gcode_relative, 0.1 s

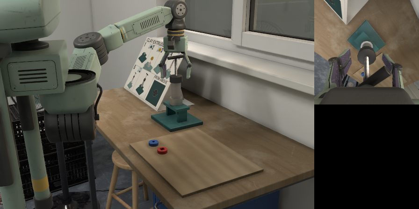R 595 488 198, 0 0 -100, 90 -44 0, 84. Base. Camera 297 -806 540, 16 93 -33, 98 -18 -3

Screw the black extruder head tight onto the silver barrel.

G91 G1 X0.3 Y-0.3 Z-0.4 A0.0 B0.0 C11.4 S110.3
